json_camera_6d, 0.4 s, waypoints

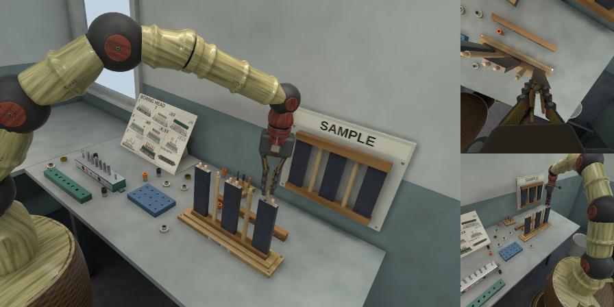R 116 101 922, -9 87 48, 98 16 -11, 9. Base. Camera 812, 9 -87 -48
{"arm": {"position": [0.116, 0.101, 0.922], "rotation": [0.169, -0.462, 0.871, 0.982, 0.158, -0.107], "gripper": 0.009}, "base": [0.000, 0.000, 0.000]}

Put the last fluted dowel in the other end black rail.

{"arm": {"position": [0.114, 0.101, 0.923], "rotation": [0.168, -0.463, 0.870, 0.982, 0.156, -0.106], "gripper": 0.007}, "base": [0.000, 0.000, 0.000]}
